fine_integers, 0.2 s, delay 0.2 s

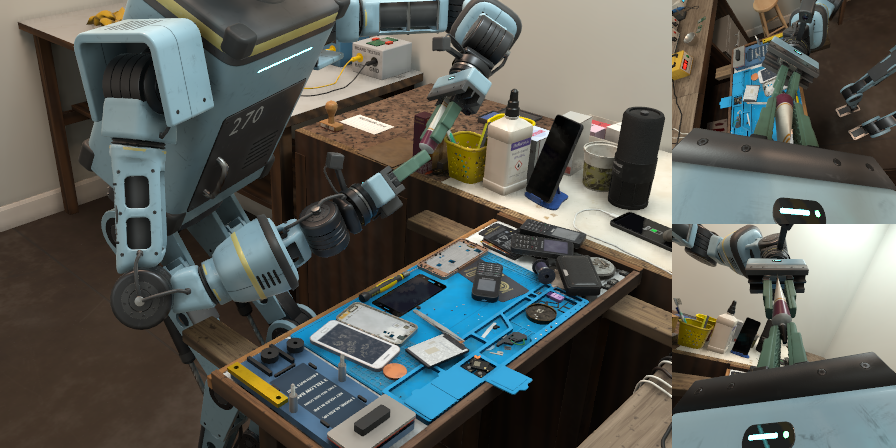R 432 6 989, 42 83 37, 60 -56 58, 11. L 436 44 1020, -12 -77 -63, -78 46 -42, 22. Base. Camera 945 -1145 1535, -45 76 -47, 86 51 0
43185,593,98911,-9984,-12280,-22854,1085,43643,4398,102008,10125,-22561,9971,2247,0,0,0

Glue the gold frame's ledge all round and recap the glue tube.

43150,773,99002,-9946,-12282,-22846,837,43698,4123,102105,10088,-22553,10009,2069,2,0,0
